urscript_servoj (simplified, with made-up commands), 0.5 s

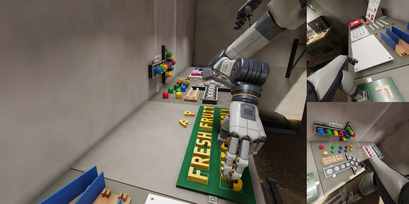R joints 99 11 -77 100 -116 102 -96, 516 59 461, 0 0 -100, 100 0 0, 96, tips 15 -12 123, 21 106 124, 4 106 125, -13 107 122, -28 104 102. L joints 50 11 134 134 -27 -60 0, -46 535 137, 10 22 -97, 92 -40 1, 96, tips 15 12 123, 24 -106 124, 7 -106 125, -10 -39 64, -22 -39 59. Torso joints 883. Base. Camera -345 784 413, 91 -22 -34, -25 -97 -3
right: servoj([1.7243, 0.1835, -1.3355, 1.7491, -2.0318, 1.7734, -1.6822])
right: rq_move(0)
right: set_thumb([0.015, -0.012, 0.123])
right: set_index([0.021, 0.106, 0.124])
right: set_middle([0.004, 0.106, 0.125])
right: set_ring([-0.013, 0.107, 0.122])
right: set_little([-0.028, 0.104, 0.102])
left: servoj([0.8759, 0.1941, 2.3333, 2.3396, -0.4627, -1.0544, 0.0066])
left: rq_move(0)
left: set_thumb([0.015, 0.012, 0.123])
left: set_index([0.024, -0.106, 0.124])
left: set_middle([0.007, -0.106, 0.125])
left: set_ring([-0.010, -0.039, 0.064])
left: set_little([-0.022, -0.039, 0.059])
set_torso([0.883])
set_base([0.000, 0.000, 0.0000])

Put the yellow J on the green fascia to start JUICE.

left: servoj([0.8784, 0.2437, 2.2817, 2.3427, -0.5176, -1.0940, -0.0025])
left: set_thumb([0.015, 0.011, 0.123])
left: set_ring([-0.010, -0.040, 0.065])
left: set_little([-0.021, -0.039, 0.059])
set_base([0.000, 0.000, 0.0001])
